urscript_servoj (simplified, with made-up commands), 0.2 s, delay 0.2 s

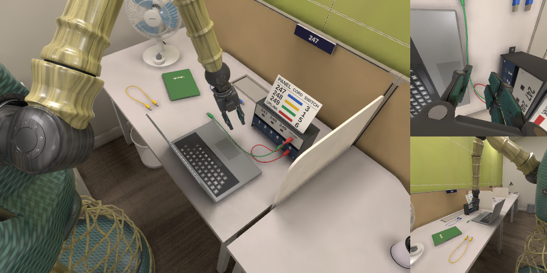R joints 130 5 -29 122 -144 1 -86, 546 -548 114, 3 -35 -94, 48 -81 32, 38. Torso joints 669. Base. Camera -178 -601 895, 61 15 -78, 25 -97 1
servoj([2.2651, 0.0856, -0.5016, 2.1379, -2.5142, 0.0090, -1.5052])
rq_move(169)
set_torso([0.669])
set_base([0.000, 0.000, 0.0000])

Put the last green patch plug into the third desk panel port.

servoj([2.3959, 0.3787, -0.4352, 2.0524, -2.3568, 0.2869, -1.9916])
set_torso([0.668])
